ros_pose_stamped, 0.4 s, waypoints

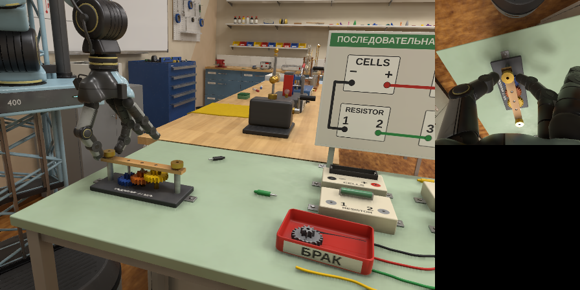R 580 -1 914, -1 0 -100, -10 99 0, 33, tips 0 -29 175, 30 122 159, 0 28 178, -30 122 160. Camera 1235 -385 1148, -62 73 -29, 76 65 3
pose: {position: {x: 0.5801, y: -0.0014, z: 0.9144}, orientation: {x: 0.051, y: -0.999, z: 0.001, w: 0.004}}
gripper: {position: 0.0335}
thumb: {thumb_x: 0.0000, thumb_y: -0.0292, thumb_z: 0.1755}
index: {index_x: 0.0303, index_y: 0.1224, index_z: 0.1591}
middle: {middle_x: 0.0000, middle_y: 0.0276, middle_z: 0.1783}
ring: {ring_x: -0.0303, ring_y: 0.1219, ring_z: 0.1595}

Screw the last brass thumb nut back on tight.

pose: {position: {x: 0.5799, y: -0.0014, z: 0.9143}, orientation: {x: 0.442, y: -0.897, z: -0.001, w: 0.005}}
gripper: {position: 0.0336}
thumb: {thumb_x: 0.0000, thumb_y: -0.0293, thumb_z: 0.1754}
index: {index_x: 0.0303, index_y: 0.1254, index_z: 0.1562}
middle: {middle_x: 0.0000, middle_y: 0.0277, middle_z: 0.1783}
ring: {ring_x: -0.0303, ring_y: 0.1249, ring_z: 0.1566}
